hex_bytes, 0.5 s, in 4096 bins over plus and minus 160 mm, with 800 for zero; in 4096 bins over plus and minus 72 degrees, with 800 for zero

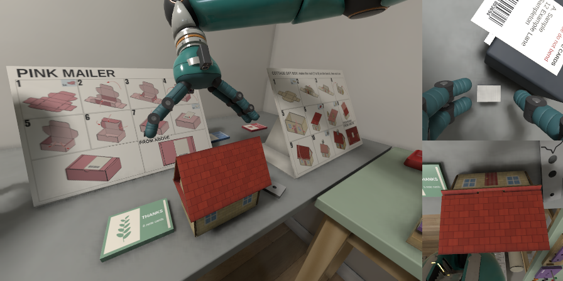R -1 94 245, 22 87 -44, 89 1 46, 126, tips 0 -102 126, 12 102 129, -12 102 129. L -475 172 172, -26 93 -24, -83 -9 55, 46, tips 0 32 146, 12 -31 147, -12 -31 147. Base. Head -27 25. Camera 1049, 0 42 91, 100 0 0

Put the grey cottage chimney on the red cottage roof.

583ADD75A8008008000008008008008008008008008008007657D89A1800800800A30800800800800800800800800800800800800800800
